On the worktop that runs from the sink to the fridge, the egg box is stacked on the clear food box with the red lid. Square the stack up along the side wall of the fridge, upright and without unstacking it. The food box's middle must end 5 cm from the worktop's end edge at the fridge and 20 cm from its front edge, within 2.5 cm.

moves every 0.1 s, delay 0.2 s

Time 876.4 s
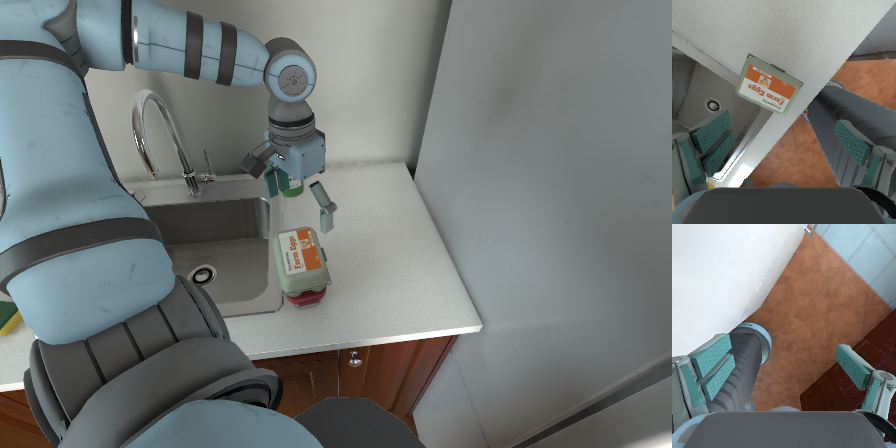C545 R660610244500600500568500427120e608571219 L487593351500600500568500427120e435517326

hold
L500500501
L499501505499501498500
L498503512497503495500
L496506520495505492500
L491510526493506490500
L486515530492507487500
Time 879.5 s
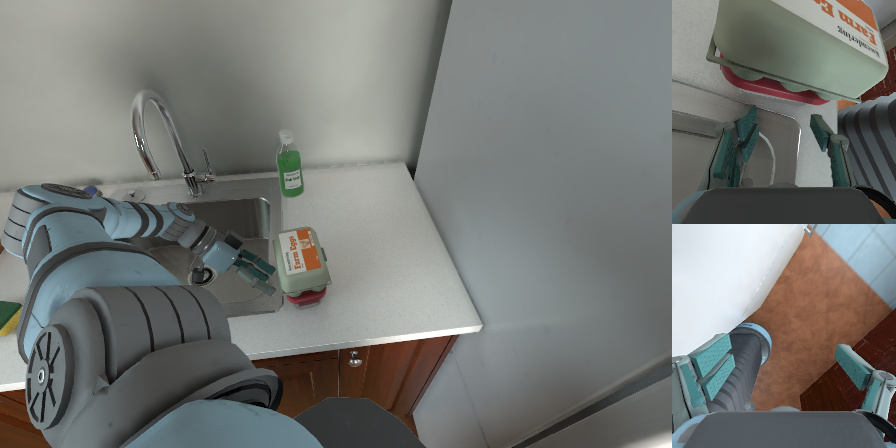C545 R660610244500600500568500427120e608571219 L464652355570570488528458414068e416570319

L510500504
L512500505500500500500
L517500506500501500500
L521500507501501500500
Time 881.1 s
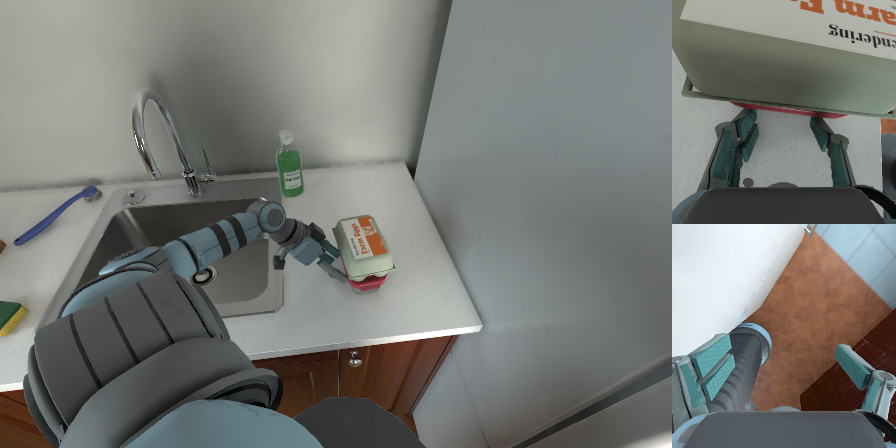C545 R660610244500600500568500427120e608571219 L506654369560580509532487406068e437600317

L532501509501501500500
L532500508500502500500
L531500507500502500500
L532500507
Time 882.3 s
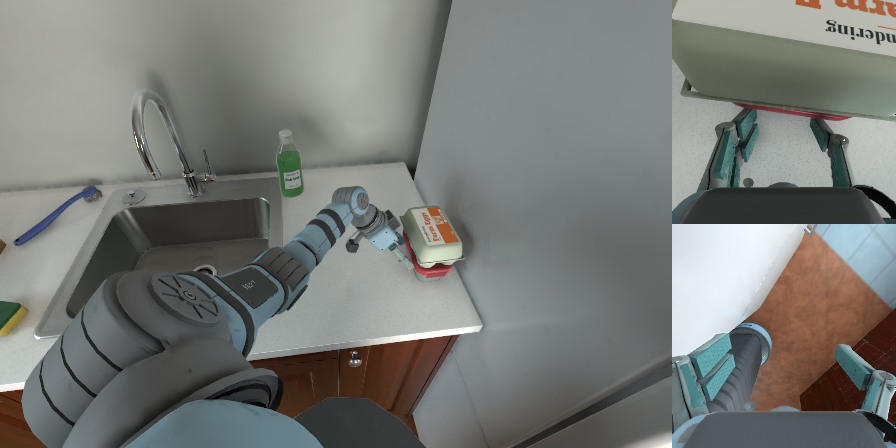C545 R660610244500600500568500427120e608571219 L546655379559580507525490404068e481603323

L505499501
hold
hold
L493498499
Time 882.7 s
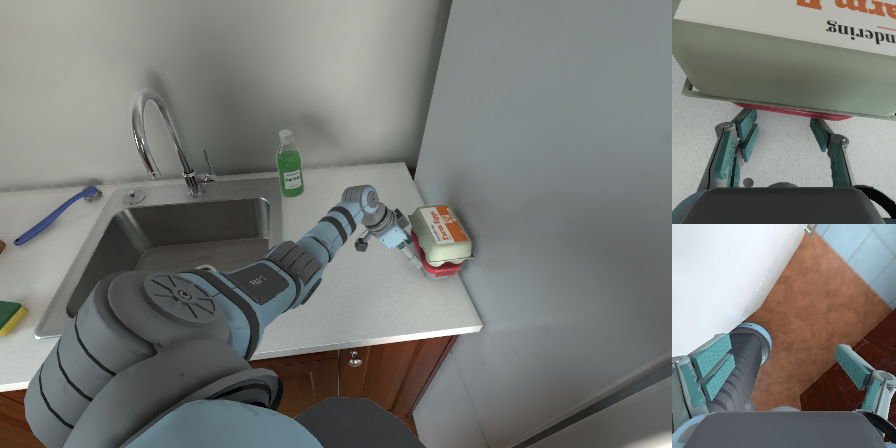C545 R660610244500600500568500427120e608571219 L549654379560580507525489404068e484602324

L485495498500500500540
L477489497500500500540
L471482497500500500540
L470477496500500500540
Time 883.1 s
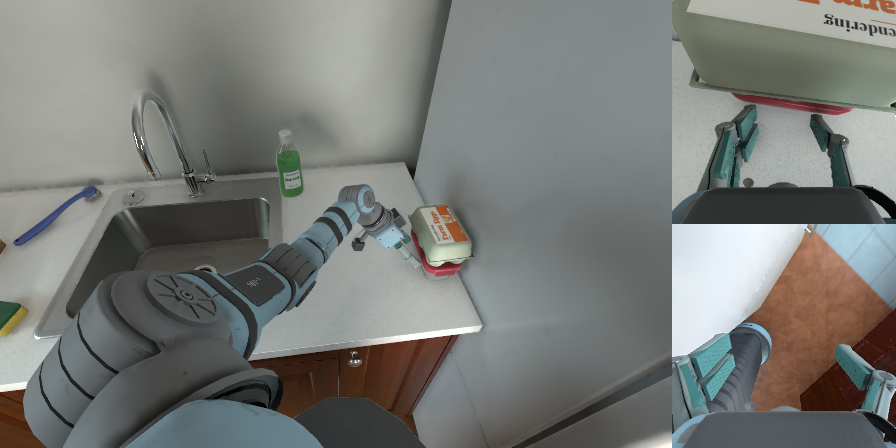C545 R660610244500600500568500427120e608571219 L545653379560580507526490404073e477604323

L472475496
L480478497
L487484498
L493491499
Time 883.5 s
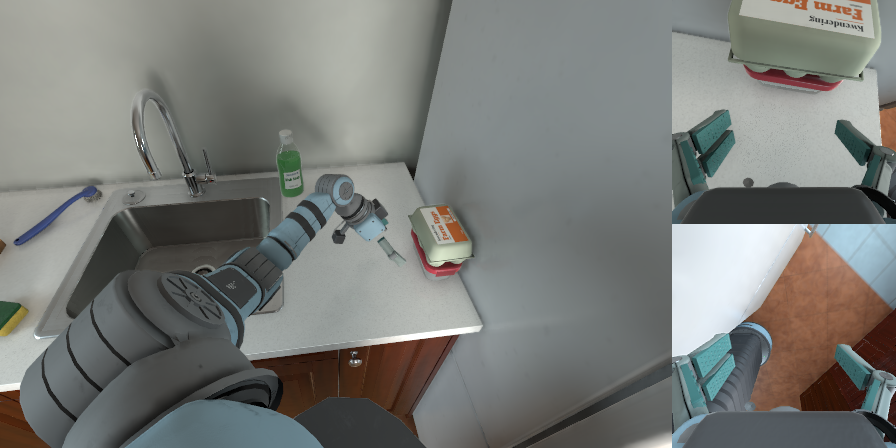C545 R660610244500600500568500427120e609571219 L533643377559580509526491404120e464604324

L498497499499501500500
hold
hold
hold
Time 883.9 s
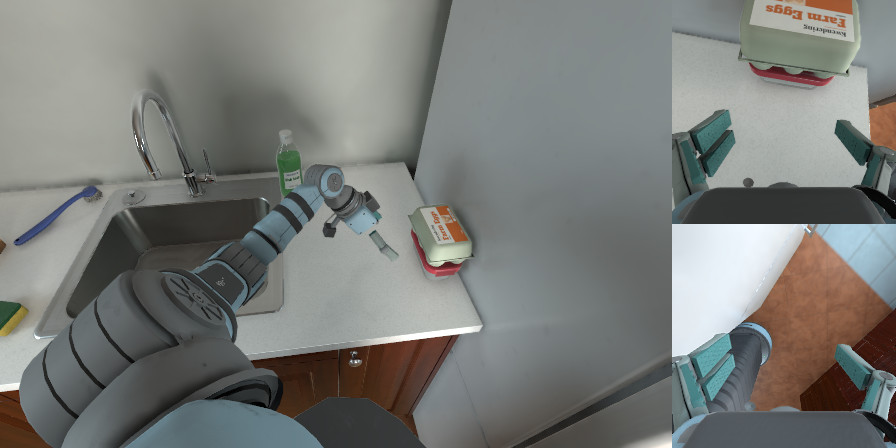C545 R660610244500600500568500427120e608571219 L531639377560580508526490404120e461603324

hold
hold
hold
hold
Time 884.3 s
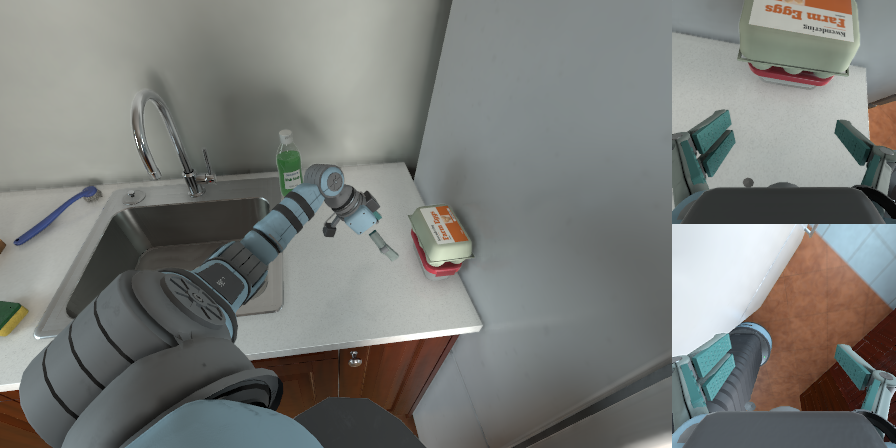C545 R660610244500600500568500427120e608571219 L531639377560580507525490404120e462603324

hold
hold
hold
hold
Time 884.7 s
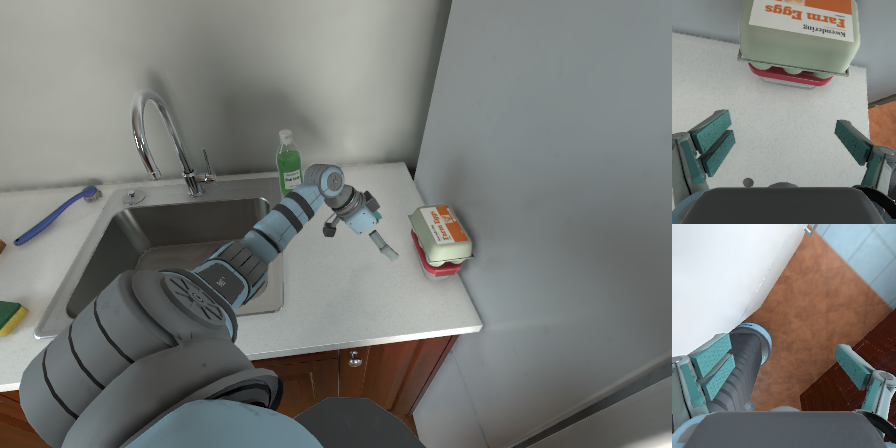C545 R660610244500600500568500427120e608571219 L531639377560580507525490404120e461603324

done
